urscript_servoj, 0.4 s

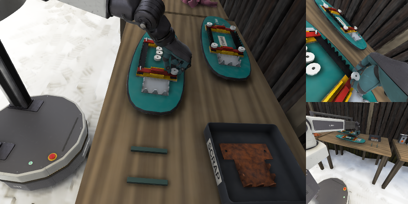R joints 12 83 156 20 -52 -33, 771 -83 919, -1 0 -100, 97 24 -1, 19, tips 15 30 122, 24 63 123, 6 66 123, -8 28 65, -17 31 57. Torso joints 692. Base. Camera 705 -640 1338, 1 68 -73, 99 10 10
servoj([0.2014, 1.4569, 0.156, 0.3429, -0.9006, -0.5834])
rq_move(203)
set_thumb([0.015, 0.030, 0.122])
set_index([0.024, 0.063, 0.123])
set_middle([0.006, 0.066, 0.123])
set_ring([-0.008, 0.028, 0.065])
set_little([-0.017, 0.031, 0.057])
set_torso([0.692])
set_base([0.000, 0.000, 0.0000])

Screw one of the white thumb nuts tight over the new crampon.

servoj([0.0510, 1.4564, 0.150, -0.4083, -0.9395, 0.7086])
rq_move(244)
set_thumb([0.016, 0.044, 0.118])
set_index([0.023, 0.056, 0.122])
set_middle([0.006, 0.058, 0.121])
set_ring([-0.008, 0.028, 0.063])
set_little([-0.016, 0.031, 0.058])
set_base([0.000, 0.000, -0.0002])
